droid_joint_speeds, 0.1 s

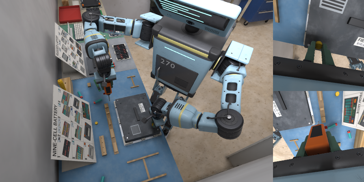R joints 116 60 -105 120 -85 86 5, 384 -287 250, -2 -2 -100, 80 -60 0, 42. L joints 100 18 -114 109 81 -68 54, 358 45 98, 0 0 -100, -63 -78 0, 18. Torso joints 503. Base. Camera 776 146 988, -51 -30 -81, -56 83 5

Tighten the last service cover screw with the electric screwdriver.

[-0.03, 0.61, 0.05, -0.33, -0.11, 0.16, -0.91, 0.73, -0.01, -0.01, -0.01, 0.01, -0.02, 0.00, 0.03, 1.00, 0.000, 0.000, 0.000, 0.00]
